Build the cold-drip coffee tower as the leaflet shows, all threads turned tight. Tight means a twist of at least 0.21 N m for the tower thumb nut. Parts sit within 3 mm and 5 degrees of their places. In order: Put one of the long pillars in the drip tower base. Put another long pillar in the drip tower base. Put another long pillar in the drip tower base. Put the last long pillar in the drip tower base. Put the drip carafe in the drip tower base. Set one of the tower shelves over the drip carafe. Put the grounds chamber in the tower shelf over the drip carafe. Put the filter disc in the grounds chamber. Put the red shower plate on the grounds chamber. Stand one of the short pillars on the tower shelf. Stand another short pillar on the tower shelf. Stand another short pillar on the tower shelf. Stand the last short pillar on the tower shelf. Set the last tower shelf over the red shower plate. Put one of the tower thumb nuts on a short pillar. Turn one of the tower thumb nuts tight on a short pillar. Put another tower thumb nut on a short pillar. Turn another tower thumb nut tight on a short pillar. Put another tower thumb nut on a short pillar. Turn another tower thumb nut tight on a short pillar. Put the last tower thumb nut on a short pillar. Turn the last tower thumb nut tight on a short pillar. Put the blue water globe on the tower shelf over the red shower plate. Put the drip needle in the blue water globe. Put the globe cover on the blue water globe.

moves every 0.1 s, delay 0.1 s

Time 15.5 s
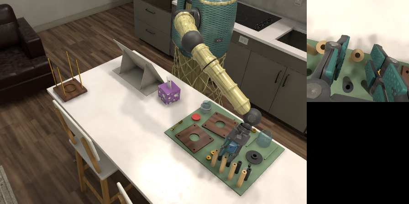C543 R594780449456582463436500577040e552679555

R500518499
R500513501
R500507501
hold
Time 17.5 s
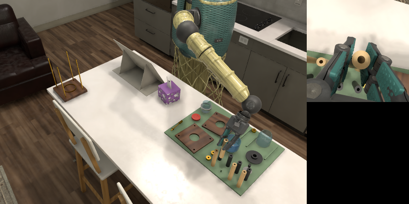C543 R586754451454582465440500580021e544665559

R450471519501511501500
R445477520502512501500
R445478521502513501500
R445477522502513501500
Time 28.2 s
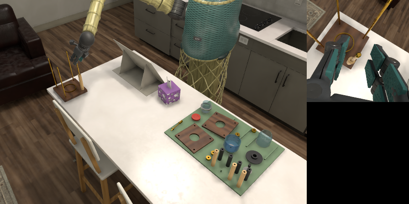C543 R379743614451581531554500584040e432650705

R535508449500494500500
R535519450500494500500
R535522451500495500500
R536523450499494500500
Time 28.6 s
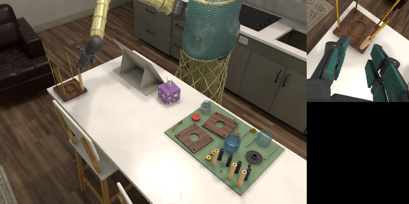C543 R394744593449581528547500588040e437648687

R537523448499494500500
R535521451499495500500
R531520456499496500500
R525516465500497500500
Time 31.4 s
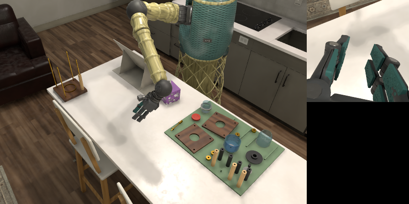C543 R488760500442582500499500600040e479657604

B500500566
B500500558
B500500549
R499500501 B500500538
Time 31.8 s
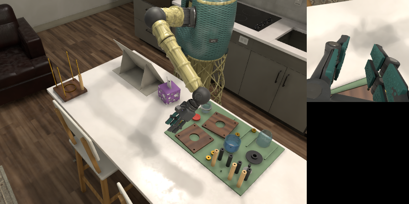C543 R531760482443581489480500598040e503657581

R498500501 B500500526
B500500513
R497499502
hold
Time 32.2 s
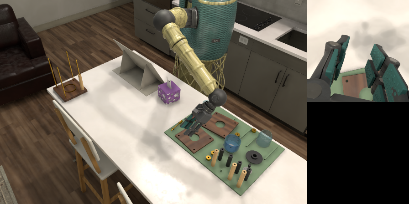C543 R547760478444581485474500596040e515657573

hold
hold
R503500499
R513502496500499500500
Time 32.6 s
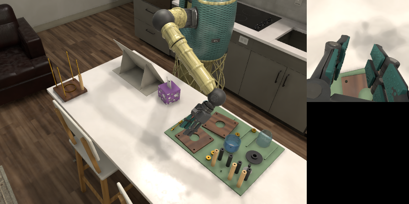C543 R546760478444582485474500596040e514657573

R526505492500497500500
R542508486500496500500
R554511482500495500500
R559512481500494500500
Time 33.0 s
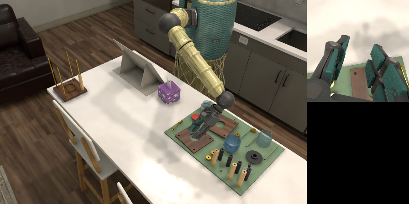C543 R559763473445582483469500595040e523660570

R558513481500494500500
R552515482499495500500
R545517485499496500500
R534515489
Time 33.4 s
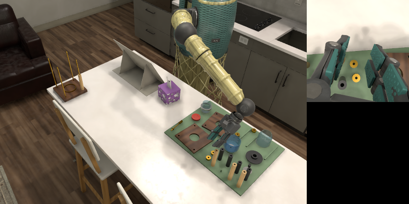C543 R583769465446582479462499593040e543670563

R522510493
R510504497499499499500
hold
hold
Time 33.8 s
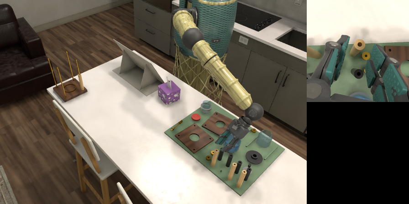C543 R592773462447582478461500592040e553676561

hold
hold
R500500500
R499500500
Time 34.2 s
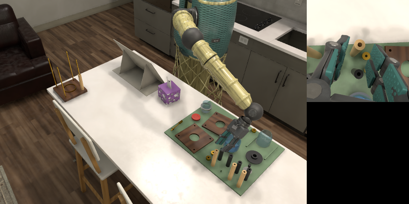C543 R592773462447582477461500592040e552676561

R499501500
hold
hold
hold
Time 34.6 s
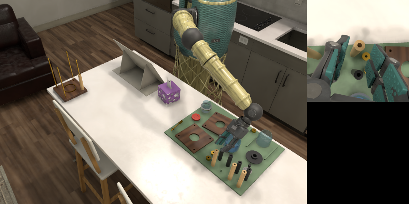C543 R591773462448582477461500592040e552676561

R495504498
R489510496
R484517494
R483521493
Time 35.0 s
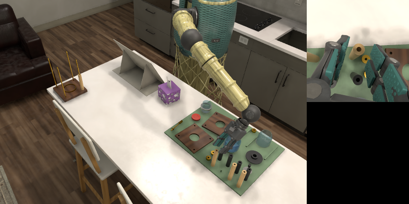C543 R588776461448582477461500592040e551678561

R489523495500500501500
R496522498
R499518500
R498511500
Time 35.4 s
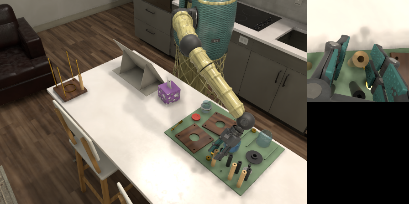C543 R584787459447582478461500592040e550685559

R499506501
hold
hold
R501499500500500500460
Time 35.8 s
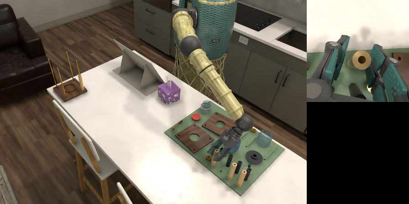C543 R583789459447582478461500592040e551686559

hold
R501500500
hold
hold
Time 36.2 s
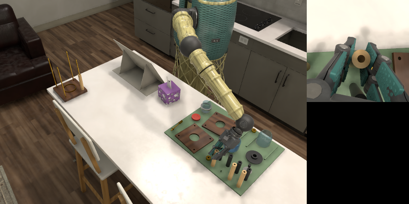C543 R584789459447582478461500592020e551687559

hold
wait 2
R500488501
R500475501
R499464500
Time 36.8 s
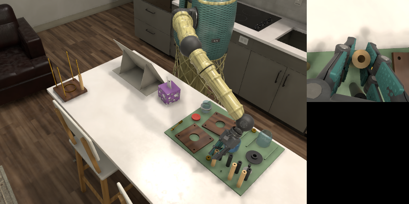C543 R584787459447582477461500592020e551685559

R495460501
R483460501501502500500
R470463500501504500500
R458467500501505500500
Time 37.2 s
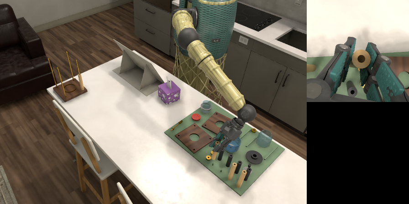C543 R580771459446582478462500592020e546675561

R451471501501506500500
R448472501501506500500
R447472501501506501500
R447472501501507501500
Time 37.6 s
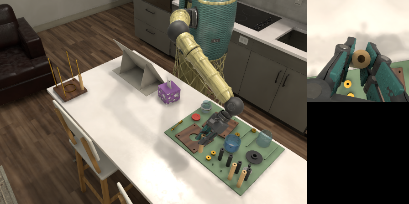C543 R560757459445582483469499595020e532667565

R446473501501507501500
R446473501501506500500
R447472500501506500500e478489510
R447471501501506501500
